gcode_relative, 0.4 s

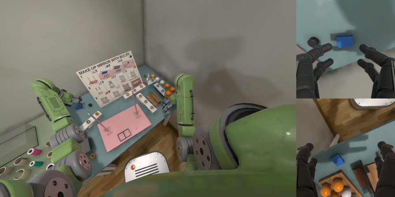R 392 -289 858, 0 0 -100, 0 100 0, 126, tips 18 -74 147, 18 74 147, -18 74 147, -18 -74 147. L 636 404 841, 24 -2 -97, 15 99 1, 54, tips 18 35 146, 18 -35 147, -18 -35 147, -18 35 147. Base. Camera 103 -19 1470, 55 -16 -82, -27 -96 0

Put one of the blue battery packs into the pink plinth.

T2 G91 G1 X2.1 Y-0.3 Z-4.0 A-0.8 B-0.4 C2.2 S54.1
